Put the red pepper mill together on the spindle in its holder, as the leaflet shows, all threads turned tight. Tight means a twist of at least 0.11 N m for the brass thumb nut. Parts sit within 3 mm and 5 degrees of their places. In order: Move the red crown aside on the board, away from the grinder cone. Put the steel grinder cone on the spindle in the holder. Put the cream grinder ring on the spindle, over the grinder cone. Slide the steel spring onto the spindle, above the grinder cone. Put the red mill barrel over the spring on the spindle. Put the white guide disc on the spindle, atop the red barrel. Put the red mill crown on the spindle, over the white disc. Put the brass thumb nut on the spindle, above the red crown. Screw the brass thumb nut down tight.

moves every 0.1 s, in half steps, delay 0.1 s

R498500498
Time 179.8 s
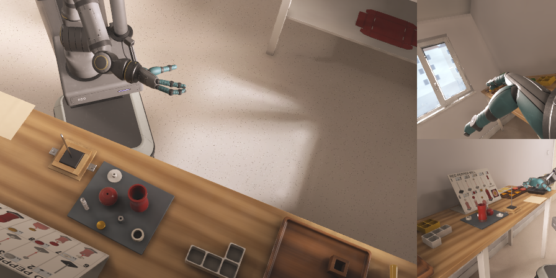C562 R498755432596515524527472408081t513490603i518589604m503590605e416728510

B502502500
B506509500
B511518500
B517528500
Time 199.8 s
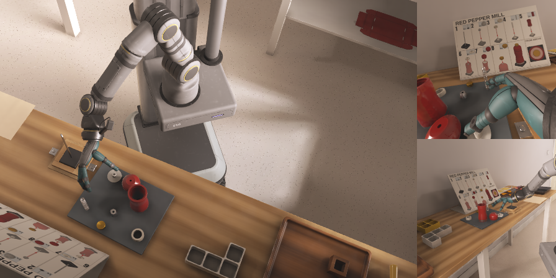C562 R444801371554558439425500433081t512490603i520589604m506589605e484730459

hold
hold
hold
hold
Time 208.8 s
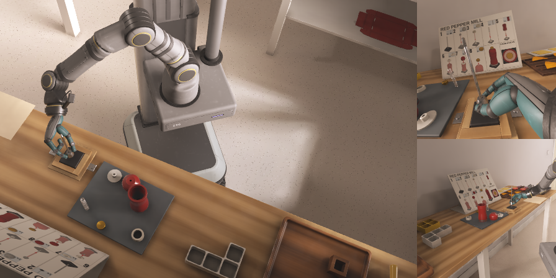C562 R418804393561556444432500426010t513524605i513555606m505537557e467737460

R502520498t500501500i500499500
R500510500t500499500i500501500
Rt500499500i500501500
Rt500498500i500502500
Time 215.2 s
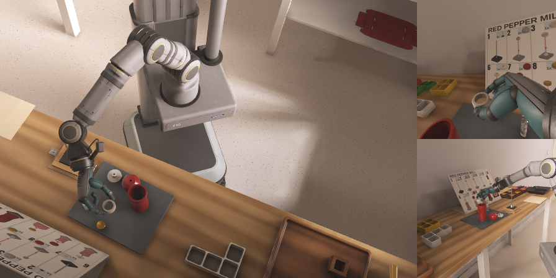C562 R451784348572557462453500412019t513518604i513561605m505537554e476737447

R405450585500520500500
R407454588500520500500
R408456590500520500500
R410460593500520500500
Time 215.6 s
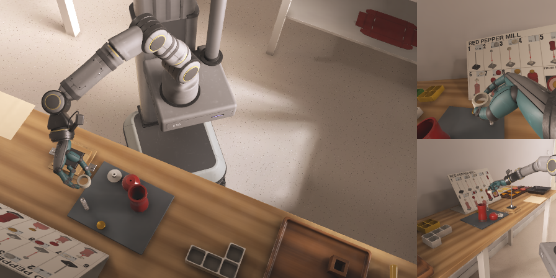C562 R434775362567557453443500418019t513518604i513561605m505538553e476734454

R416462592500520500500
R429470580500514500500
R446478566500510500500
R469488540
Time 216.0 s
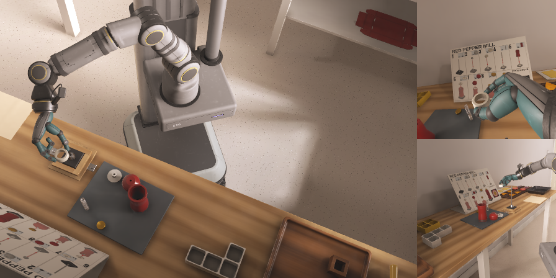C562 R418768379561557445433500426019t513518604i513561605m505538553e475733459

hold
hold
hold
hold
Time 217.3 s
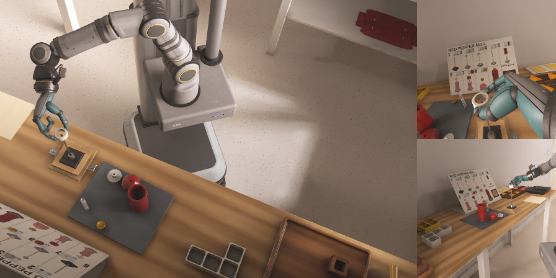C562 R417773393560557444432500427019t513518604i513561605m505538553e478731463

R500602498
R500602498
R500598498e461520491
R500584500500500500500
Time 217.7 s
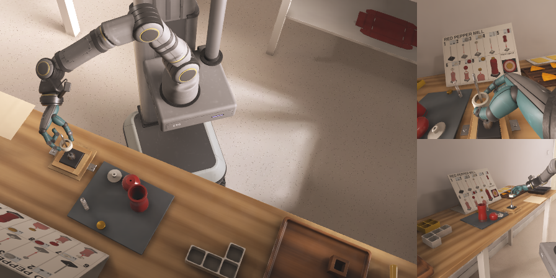C562 R417790393561557444432500427019t513518604i513561605m505538553e473734461

R500564500
R500546500
R500532498
R500526498
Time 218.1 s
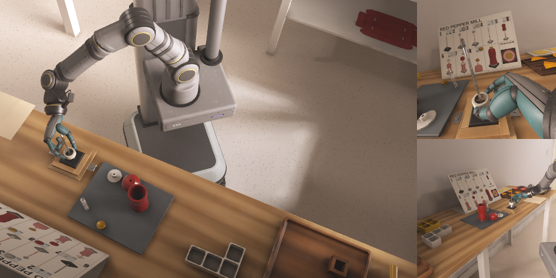C562 R417802393561556444432500426019t513518604i513561605m505538553e468736460

R500520498t501508499i500493499
R502514498t500503500i500498500
R500510500t500499500i500501500
R500504500t500499500
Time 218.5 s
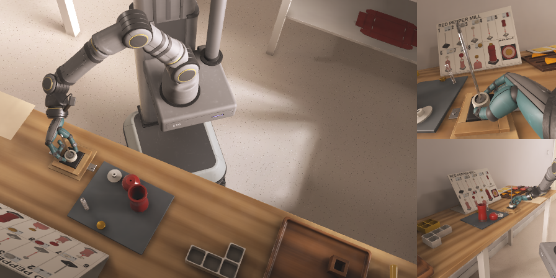C562 R417806393561556444432500426019t513517604i512562605m505538553e466738459

Rt500498500i500501500
Rt499497500i500502500
Rt499495500i500504500
Ri500505500
Rt499496500i500503500
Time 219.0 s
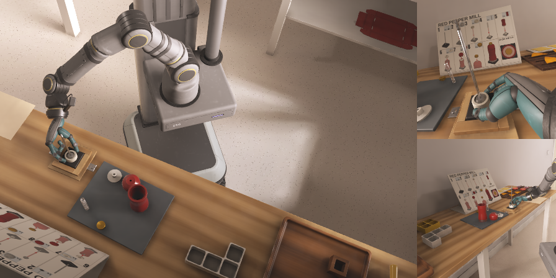C562 R417807393561556444432500427024t513514604i513564605m505538553e466738459

Ri500501500
R498488502i500499500
R491472504t500502500i500498500m500499509
R476442507t500509500i500493500
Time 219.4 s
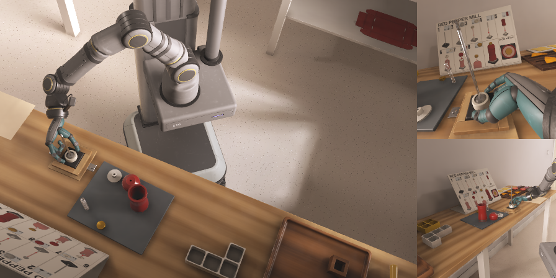C562 R417807393561556444432500427029t512511604i513567605m505538553e466738459

R460418503t500502500i500497500
R452400485t500505500i500495500m500500502
R455396461500502500500m500500501
R474402431500510500500t500504500i500496500
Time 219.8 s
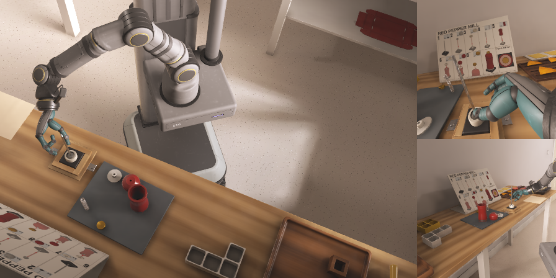C562 R410792393561557444432500427020t513516604i513561605m505536562e467737460

R500412408500518500500t500504500i500496500
R531430396500522502500t500501500i500501500
R556448394500524502500t500505499i500496499m500500499
R579468403500526502500t500501500i500499500m500501500
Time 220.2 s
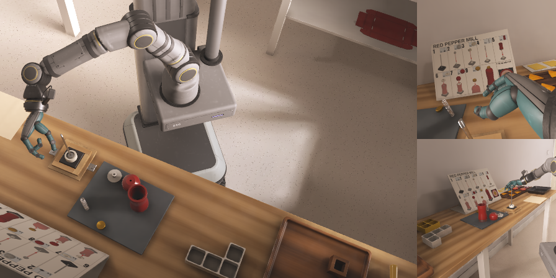C562 R410778378555557439426500433015t513520604i513559605m505536562e473735457

R593484414500526502500t500501500
R588498436500520502500t500505499i500496499m500500499
R572508454500514500500t500499500i500501500m499500500
R544508475502508500500t500503500i500497500
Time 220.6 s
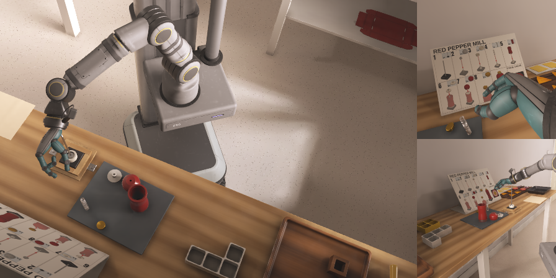C562 R425775363546557432417499444010t513523604i513555604m505537562e484730459

Rt500499501i500502501m500500501
R507502495t500502500i500499500
Rt500499500i500501500
hold
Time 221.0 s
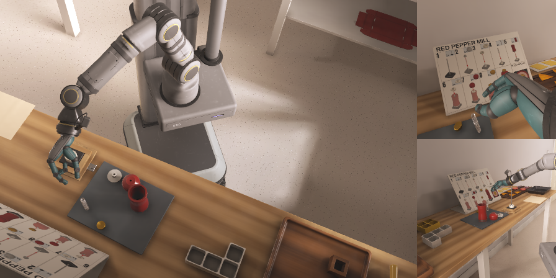C562 R429776361544558431416500446010t513523604i513556605m505537562e485730459

R500502498
R503512495
R506528491
R512550484
R515570479
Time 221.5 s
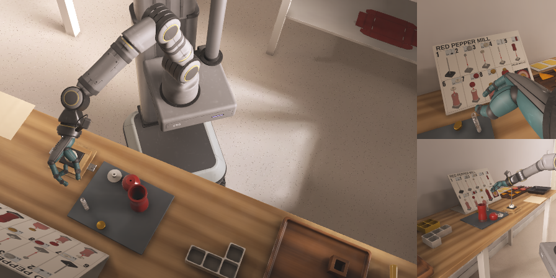C562 R429778361544558431416500446012t513522604i513557605m505537562e485730459

R518580475
R518580473
R517574477
R515566481
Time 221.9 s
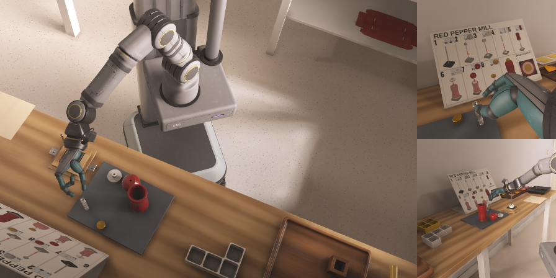C562 R432790357544558431416500446012t513522604i513557605m505537562e482732455

R512548484
R508530490t500502500i500499500
R506518493t500505500i500496500
R503510497
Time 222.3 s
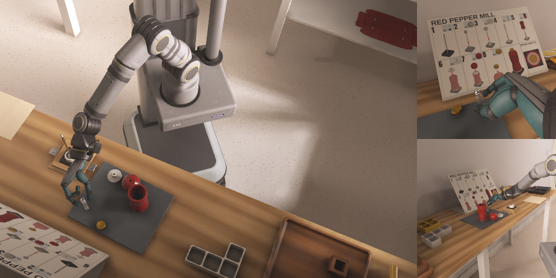C562 R434800354544558431416500446011t513523604i513556605m505537562e479734451

Rt500504500i500496500
Rt500504500i500496500
Rt500504500i500496500
Rt500504500i500496500
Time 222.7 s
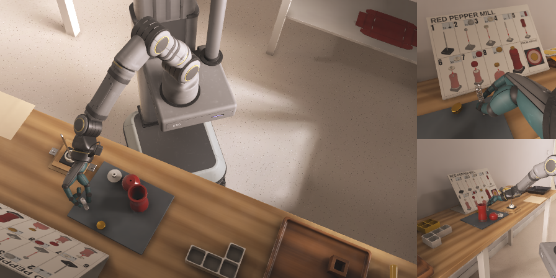C562 R434801354544558431416500446004t513528604i513552605m505537562e478734451

Rt499500500i500499500
R500498500t500504499i501496499m500500499
R500488500i501495498m500500497
R500474500t501506498i501494498
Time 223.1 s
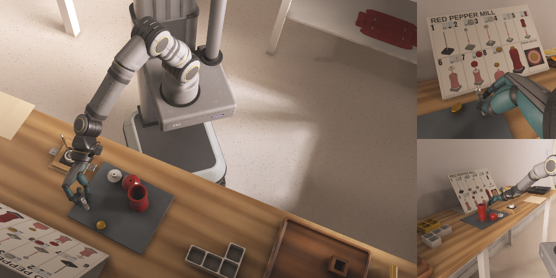C562 R434801354544558431416500446002t513529605i513550605m505537562e478734451

R500458498m500500497
R500448500t501506498m500500497
R497436503
R495426511498500500500t500504499i500497499m500500498
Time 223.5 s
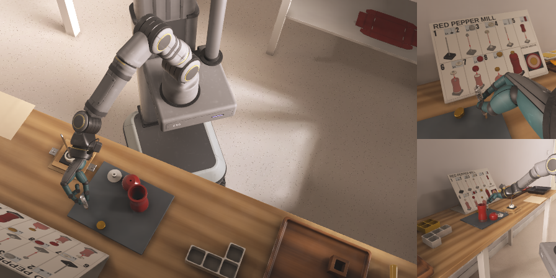C562 R434795354544558431416500446001t513530604i513549605m505537558e480733453

R487416530498494500500
R478410551500488500500i500498500
R466412570500482500500
R461420583500480500500t500501501i500500501m500500506
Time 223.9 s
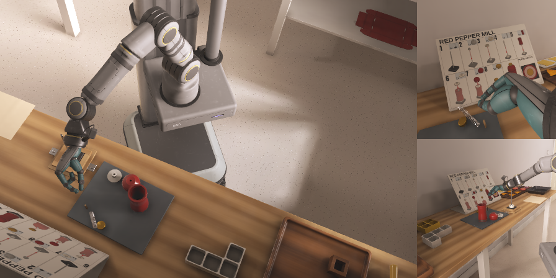C562 R432782358546557432417499444000t513533603i514546604m505537557e484731458

R457430591500478498500i500498501
R456434595500478500500t500502501i500497501
R454440594502478500500t500503500i501496500
R462450578500482500500t500504499i501495498m500500499
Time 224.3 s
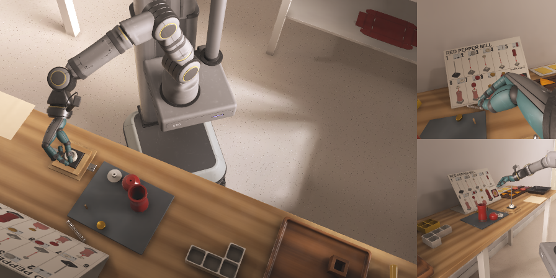C562 R424767376555557439426499433000t513534605i514545606m505537562e483730462

R477470546t500507498i501493498m500500497
R492488519t500506498
Ri501495498m500500497
hold
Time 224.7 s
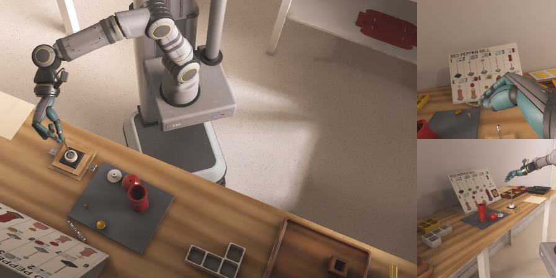C562 R421762384558557442430499429000t512535604i514544606m505537560e482730463

R500500498m500500498
Rt500503499i500499499m500500499
Rm500500502
hold
Rm500500503
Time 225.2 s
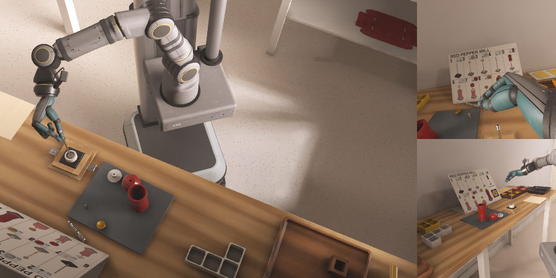C562 R421762384558557442430499429000t512533605i514542605m505537559e481730463

hold
Rt500504499i501500500
Rt500503499
hold
hold
hold
hold
hold
hold
hold
hold
hold
Rt501504499
hold
hold
Rt500505498i500499499
Rm500500499
hold
Rt500504499i500500499
hold
Rt500504499
Rt500503499i500501500
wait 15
Rt500504498
hold
Ri500500499
Rt500505498i500499499m500500499
R501496496t500504498i500500499
R503486488t500499500i500505501
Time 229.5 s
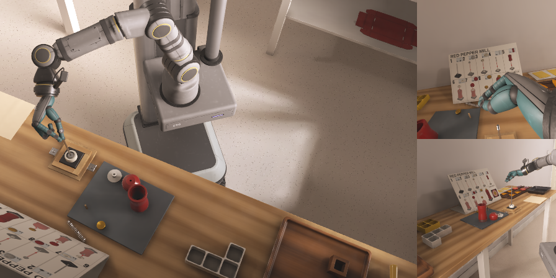C562 R421762384558557442430499429000t512533604i515542605m505537560e481730463

R506480475505500505500t500491500i499513501m500500502
R509482451515502516500t500487500i499517501m500500503
R514492429525502526500i498515500
R517506416529502533500t501494500i499507499
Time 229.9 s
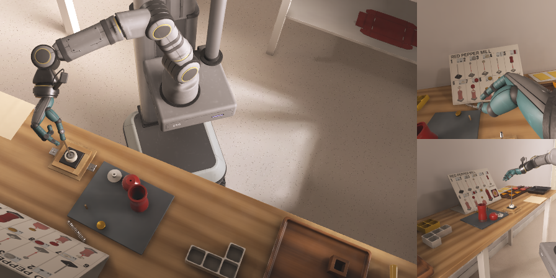C562 R421760380556561444430500429005t512526604i514551606m505537561e482730462

R517520414531502536500t501499500i499501499
R516534418531504538500
R515544421533504536500
R514550427533504536500t500501500
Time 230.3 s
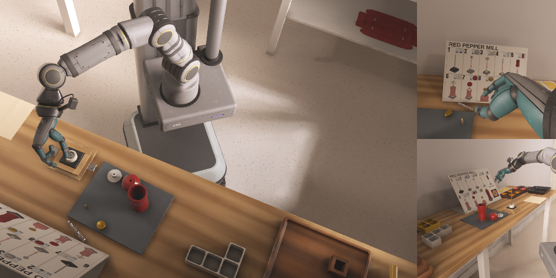C562 R424764365539582458429498430014t512521604i513557605m506537562e482732454

R514556429533504536500
R515560434533502536500
R514564438533502536500
R515568442531502536500
